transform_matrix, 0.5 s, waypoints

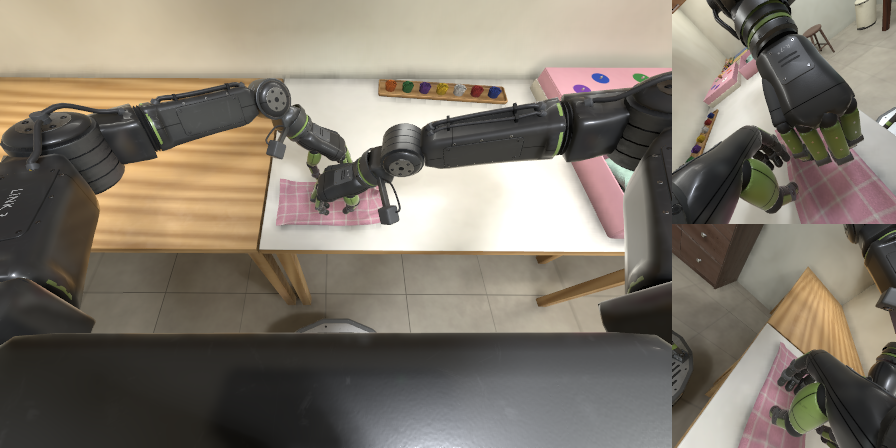R 399 0 52, 10 0 -100, 6 100 1, 28, tips 15 25 124, 21 68 126, 4 68 125, -12 69 122, -27 70 110. L 489 15 52, -5 -1 -100, -1 100 0, 29, tips 15 -25 124, 21 -69 125, 4 -69 125, -13 -70 122, -28 -71 109. Base. Head 0 62. Camera 88 0 568, 47 0 -88, 0 -100 0
right matrix: -0.993 0.056 0.099 0.399 0.057 0.998 0.001 0.000 -0.099 0.007 -0.995 0.052; gripper: 0.028; thumb: 0.015 0.025 0.124; index: 0.021 0.068 0.126; middle: 0.004 0.068 0.125; ring: -0.012 0.069 0.122; little: -0.027 0.070 0.110
left matrix: -0.998 -0.013 -0.054 0.489 -0.013 1.000 -0.005 0.015 0.054 -0.005 -0.999 0.052; gripper: 0.029; thumb: 0.015 -0.025 0.124; index: 0.021 -0.069 0.125; middle: 0.004 -0.069 0.125; ring: -0.013 -0.070 0.122; little: -0.028 -0.071 0.109
base: 0.000 0.000 0.000
head: -0.002 1.080

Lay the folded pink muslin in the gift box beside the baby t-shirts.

right matrix: -0.994 0.005 0.105 0.399 0.005 1.000 -0.003 0.006 -0.105 -0.002 -0.994 0.015; gripper: 0.029; little: -0.027 0.071 0.109
left matrix: -0.998 -0.001 -0.056 0.488 -0.001 1.000 0.001 0.010 0.056 0.001 -0.998 0.016; thumb: 0.015 -0.024 0.124; middle: 0.003 -0.068 0.126
